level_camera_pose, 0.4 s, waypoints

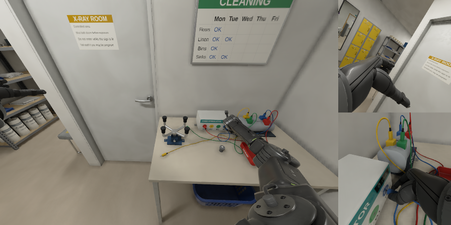R 430 555 642, -16 77 62, 98 21 0, 1, tips 12 29 104, 13 49 106, 6 37 53, -9 36 47, -18 35 43. L -402 111 294, 2 18 98, 97 23 -6, 81, tips 13 10 103, 18 -89 104, 3 -89 105, -11 -90 102, -24 -88 86. Base. Head -28 33. Camera 605, 0 54 84, 100 0 0
R607639411484577562598521500001t500500500i500500500m500500500r500500500l500500500 L400528324502518598597523494081t500500500i500500500m500500500r500500500l500500500 B500500500 E500500

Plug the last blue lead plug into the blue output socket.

R607639412484579559598521499001t506524490i505475488 E501501
